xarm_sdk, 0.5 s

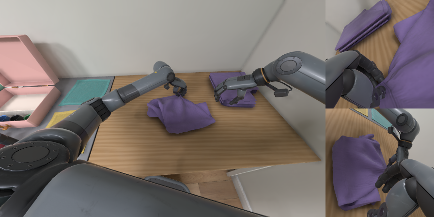R 521 -179 147, 1 0 -100, 22 97 0, 44, tips 17 17 123, 26 77 125, 6 77 124, -15 77 121. L 635 37 17, 2 -2 -100, -46 89 -3, 1, tips 18 -45 118, 25 -62 124, 6 -63 123, -14 -61 121. Base. Head 14 52. Camera 122 18 519, 60 15 -79, 24 -97 0
right.set_servo_cartesian([521.1, -179.4, 147.3, 180.0, 0.8, 167.0])
right.set_gripper_position(387)
right.move_thumb(17.0, 16.7, 123.2)
right.move_index(26.3, 76.8, 124.6)
right.move_middle(5.6, 77.1, 124.4)
right.move_ring(-15.3, 76.9, 121.0)
left.set_servo_cartesian([635.1, 37.4, 16.9, -178.3, 0.3, -152.8])
left.set_gripper_position(13)
left.move_thumb(17.9, -44.6, 118.5)
left.move_index(24.9, -62.2, 123.6)
left.move_middle(5.6, -63.0, 122.7)
left.move_ring(-13.9, -61.5, 121.1)
base.move(0.0, 0.0, 0.0)
head.move(14.0, 52.1)

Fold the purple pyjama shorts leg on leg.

right.set_servo_cartesian([521.5, -179.2, 147.0, 180.0, 0.7, 167.0])
right.set_gripper_position(388)
right.move_thumb(17.0, 17.0, 123.2)
right.move_index(26.1, 76.4, 124.6)
right.move_middle(5.6, 76.7, 124.3)
right.move_ring(-15.1, 76.5, 121.0)
left.set_servo_cartesian([631.9, 43.2, 13.4, -178.7, 0.2, -152.8])
left.set_gripper_position(0)
left.move_thumb(19.9, -59.8, 112.0)
left.move_index(23.3, -45.5, 118.2)
left.move_middle(5.6, -53.2, 120.7)
left.move_ring(-13.7, -56.2, 121.1)
head.move(14.1, 52.1)
